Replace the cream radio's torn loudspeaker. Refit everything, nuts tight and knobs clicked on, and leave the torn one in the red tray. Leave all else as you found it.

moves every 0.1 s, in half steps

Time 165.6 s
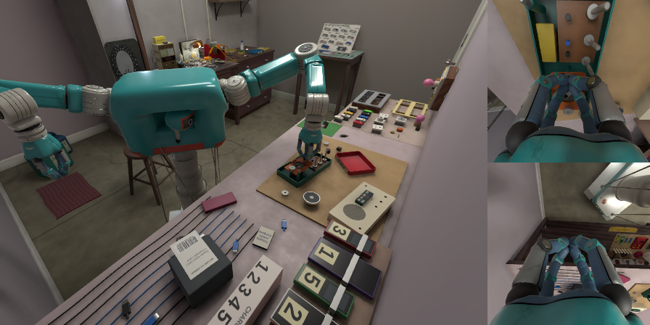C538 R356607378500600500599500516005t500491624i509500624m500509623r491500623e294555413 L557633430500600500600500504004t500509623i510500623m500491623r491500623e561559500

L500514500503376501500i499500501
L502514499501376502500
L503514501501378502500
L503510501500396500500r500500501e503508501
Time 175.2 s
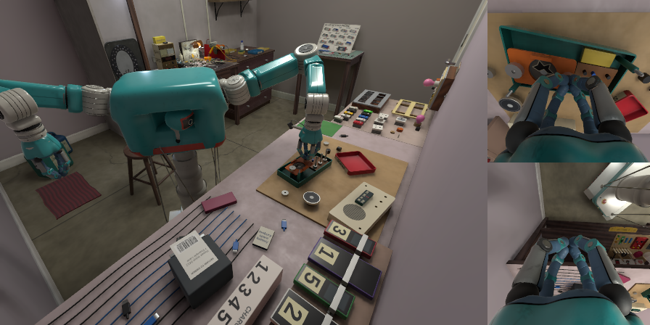C538 R356607378500600500599500516005t500491624i509500624m500509623r491500623e294555413 L557633430500600500483500599005t500509624i509500623m500491623r490500623e561560500

L501514502501396502500
L501514502501378502500
L501514502501376502500r500500501
L503514501501376502500t500500499
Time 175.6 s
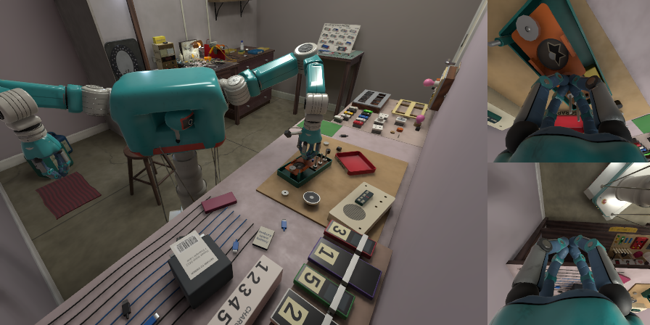C538 R356607378500600500599500516005t500491624i509500624m500509623r491500623e294555413 L557632430500600499414501551005t500510624i509500623m500491623r491500623e561559500

L503514501504376503500e504508495
L503514501504374503500m500499501r500500501
L504514503501374502500t500499499
L504514503500376500500i501500501
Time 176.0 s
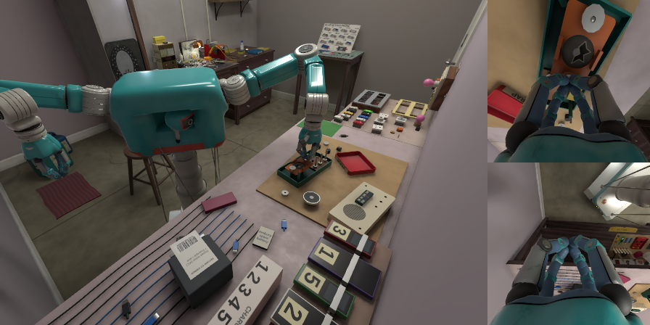C538 R356607378500600500599500516005t500491624i509500624m500509623r491500623e294555413 L557632430500600499407500464005t500510623i509500623m500492623r491500623e561560500

L504514503503376501500
L504514503503376501500
L505514504501376502500t500498500
L503514505501376502500m500498502r500500502
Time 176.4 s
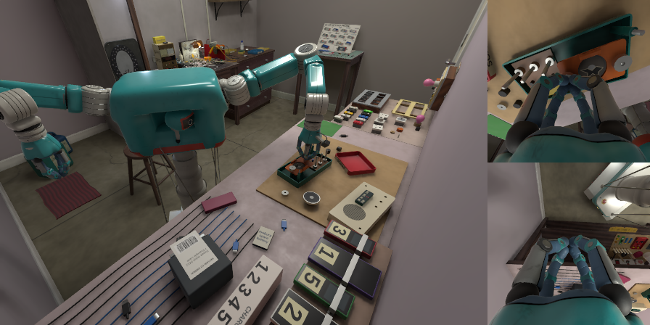C538 R356607377500600500599500516005t500491624i509500624m500509623r491500623e294555413 L557632430500600499470499405005t500510623i509500623m500492623r491500623e561560499

L503514505503376501500i502500502
L503514505504374503500
L503514505503374501500t500497499i502500501r499500501
L503514505503376501500m500497501r498500501
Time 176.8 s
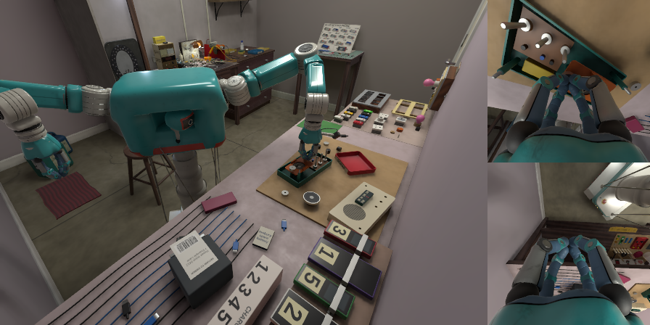C538 R356607377500600500599500516005t500491624i509500624m500509623r491500623e294555413 L557632429500600499546499411005t500510624i509500623m500492623r492500624e561559499

L503514505503376501500e504508498
L501514506504376503500
L501514506504376503500m500497501
L501514506504374503500t500497499
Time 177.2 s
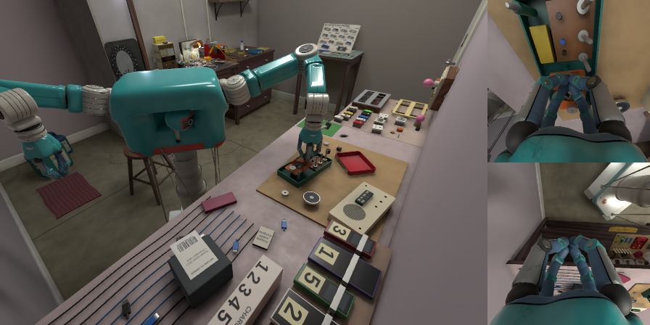C538 R357607377500600500599500516005t500491624i509500624m500509623r491500623e294555413 L557632429500600499600500492005t500510623i509500623m500491623r492500623e561560499

L499514507504376503500r497500501
L499514507504376503500i503500501
L498514505502376504500
L497514504502376504500r497500501
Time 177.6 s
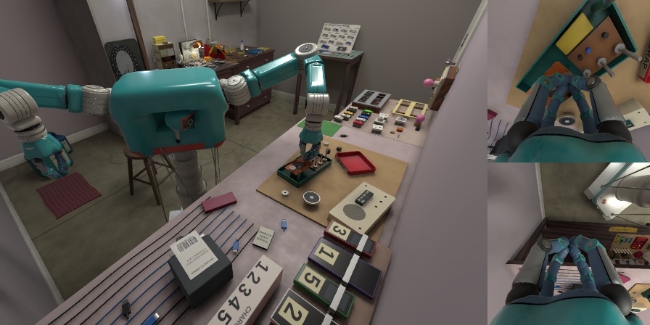C538 R357607378500600500599500516005t500491624i509500624m500509623r491500623e294555413 L558632430500600499568500573005t500509623i509500623m500490623r492500623e561559500

L497514504502394504500t500497499
L497514504503440501500
Lr496500501
L496514502501496502500
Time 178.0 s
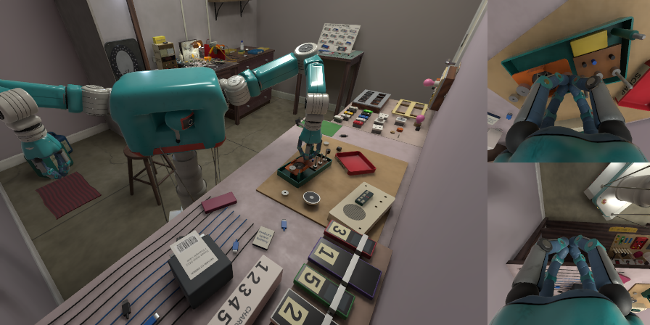C538 R357607378500600500599500516005t500491624i509500624m500509623r491500623e294555413 L558632430501600500537500593005t500509623i509500623m500490623r491500623e561559499

hold
Lt500498498
L496510502r498500501
L496500502i503500502
L499494503501516502500m500499502
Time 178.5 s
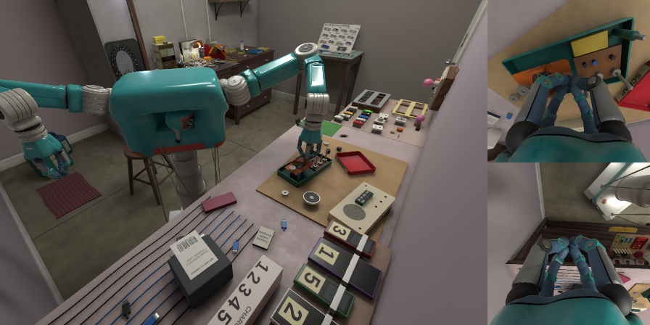C538 R357607377500600500599500516005t500491624i509500624m500509623r491500623e294555413 L558632430500600500537500593004t500508622i509500623m500490623r489500623e561559500

L499492503500560500500t500501501
L498494501500580500500i501500500m500501499r501500500
L500496500500550500500i498500499r502500499
L500498500500516500500
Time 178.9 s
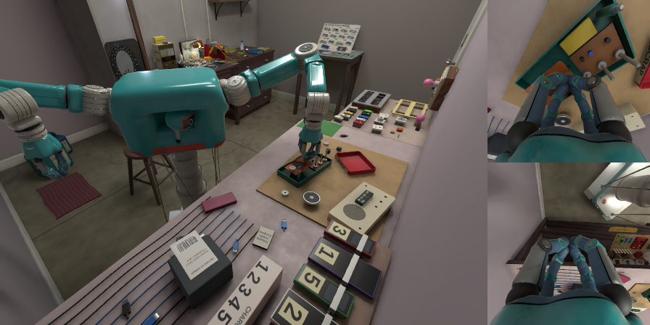C538 R357607377500600500599500516005t500491624i509500624m500509623r491500623e294555413 L557632430500600500571500570005t500509623i511500624m500490623r489500624e561559500

Li498500499m500501500
Lr501500500
L500498500500506500500t500507500i506500499m500493500r494500500
L500498500500522500500t500514500i514500500m500486500r487500500
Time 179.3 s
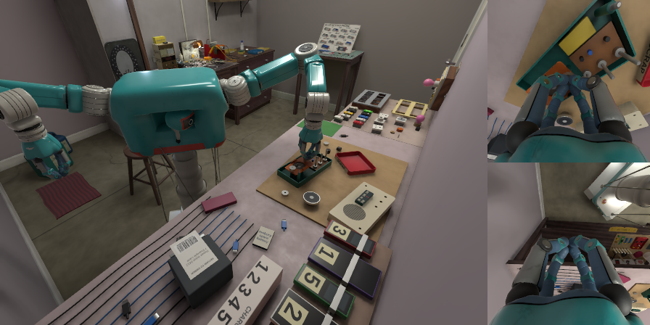C538 R357607377500600500599500516005t500491624i509500624m500509623r491500623e294555413 L557632430500600500572500569005t500509623i510500623m500491623r490500623e561559500

L501498502500536500500i513500500
L499500503499542498500e502506504
L499500503497542499500
L500502500498542501500
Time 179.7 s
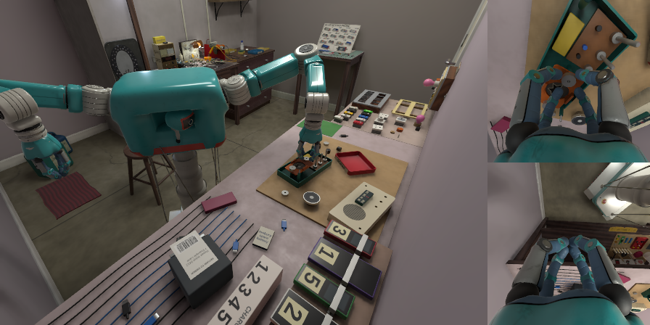C538 R357607377500600500599500516005t500491624i509500624m500509623r491500623e294555413 L557632430500600500588500548031t500523623i522500623m500478623r478500623e561560500

L501506502500540500500
L500510500500538500500
L498512501500532500500
L499510503
